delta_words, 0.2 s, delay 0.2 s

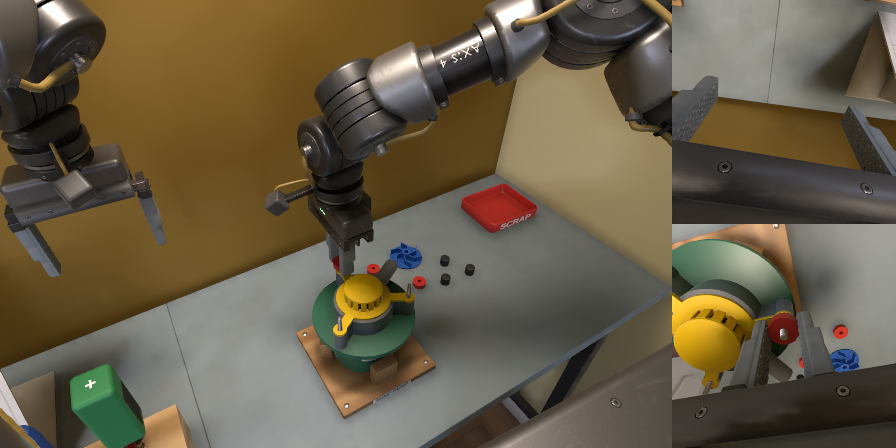R -12 472 470, 0 100 0, -48 0 88, 25. L -291 346 377, 0 100 0, -91 0 -41, 110. Camera 1432, -3 65 76, 100 4 0

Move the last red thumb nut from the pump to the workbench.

R up 3 ccw 57 close 25 L right 0
